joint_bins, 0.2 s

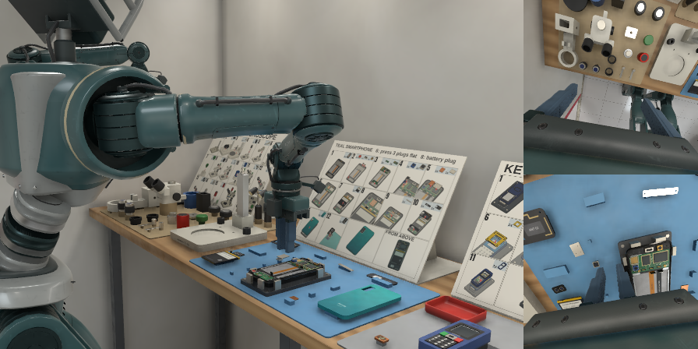R joints 95 30 -114 96 -88 68 -115, 465 -128 51, 0 0 -100, -1 -100 0, 20. L joints -6 110 19 105 113 -96 21, 366 430 296, 0 0 -100, 0 -100 0, 110. Torso joints 341. Base. Camera -278 -1026 415, 59 79 -17, 80 -60 1

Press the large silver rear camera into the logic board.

121 114 126 115 126 122 131 46 128 126 127 130 126 129 129 255 132 128 128 128
